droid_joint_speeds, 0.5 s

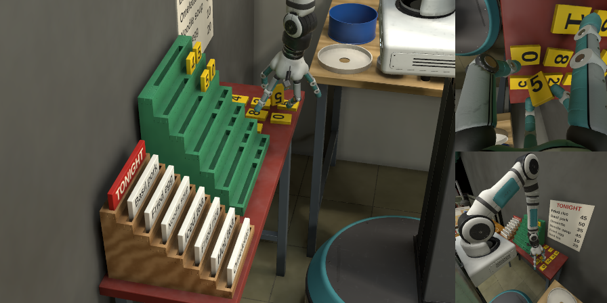R joints 8 46 136 28 -14 19, 408 -78 73, 17 -14 -98, 56 -80 21, 66, tips 0 -39 146, 99 -32 140, 27 33 146, -26 32 146, -100 -32 140. Torso joints 779. Base. Camera 287 1773 1191, 12 -81 -58, -99 -14 -1

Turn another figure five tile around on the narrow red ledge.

[0.49, 0.05, -0.45, 0.05, 0.81, 0.36, 0.60, 0.000, 0.000, 0.000, 0.000, 0.000, 0.000, 0.000, 0.000, 0.000, 0.000, 0.000, 0.000, 0.002, 0.001, 0.001, 0.000, 0.000, 0.000, 0.000]
